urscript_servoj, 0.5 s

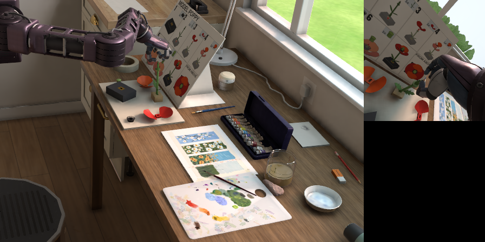R joints 90 38 -91 104 47 -76 76, 582 -98 161, 12 -2 -99, 99 -7 12, 10, tips 14 23 90, 14 56 92, 5 36 62, -8 34 56, -18 33 50. Torso joints 571. Base. Camera -87 -1754 992, 37 78 -51, 92 -37 10
servoj([1.5663, 0.6546, -1.5837, 1.8136, 0.8213, -1.3347, 1.3285])
rq_move(223)
set_thumb([0.014, 0.023, 0.090])
set_index([0.014, 0.056, 0.092])
set_middle([0.005, 0.036, 0.062])
set_ring([-0.008, 0.034, 0.056])
set_little([-0.018, 0.033, 0.050])
set_torso([0.571])
set_base([0.000, 0.000, 0.0000])

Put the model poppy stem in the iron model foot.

servoj([1.5837, 0.6619, -1.7119, 1.8168, 0.7781, -1.2369, 1.4079])
set_ring([-0.008, 0.034, 0.055])
set_torso([0.574])
set_base([0.000, 0.000, -0.0001])
